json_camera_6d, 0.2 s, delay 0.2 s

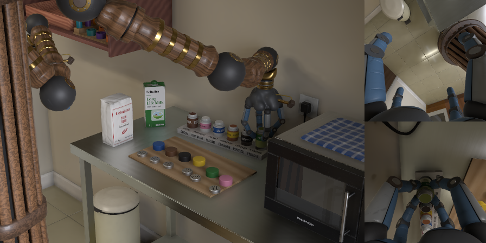R 288 44 2173, 0 92 40, -100 4 -8, 38, tips 0 -28 178, 29 0 178, 0 30 178, -29 0 178. L -515 -82 2244, 0 92 40, 86 21 -47, 195, tips 0 110 179, 110 0 179, 0 -110 179, -110 0 179. Camera 988, 0 -92 -40
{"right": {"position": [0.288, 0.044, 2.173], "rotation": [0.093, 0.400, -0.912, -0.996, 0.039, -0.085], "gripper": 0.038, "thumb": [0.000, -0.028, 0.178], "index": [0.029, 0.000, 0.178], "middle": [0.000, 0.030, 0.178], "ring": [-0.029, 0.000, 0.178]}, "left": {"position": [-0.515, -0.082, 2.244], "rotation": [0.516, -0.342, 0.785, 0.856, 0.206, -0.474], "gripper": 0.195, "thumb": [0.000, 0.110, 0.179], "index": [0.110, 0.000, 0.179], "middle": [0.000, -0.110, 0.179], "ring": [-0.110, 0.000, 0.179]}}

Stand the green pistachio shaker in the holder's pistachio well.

{"right": {"position": [0.289, 0.060, 2.179], "rotation": [0.093, 0.399, -0.912, -0.996, 0.044, -0.083], "gripper": 0.024, "thumb": [0.000, -0.016, 0.172], "index": [0.010, 0.000, 0.169], "middle": [0.000, 0.011, 0.169], "ring": [-0.011, 0.000, 0.169]}, "left": {"position": [-0.515, -0.082, 2.244], "rotation": [0.515, -0.342, 0.786, 0.857, 0.205, -0.473], "gripper": 0.195, "thumb": [0.000, 0.110, 0.179], "index": [0.110, 0.000, 0.179], "middle": [0.000, -0.110, 0.179], "ring": [-0.110, 0.000, 0.179]}}
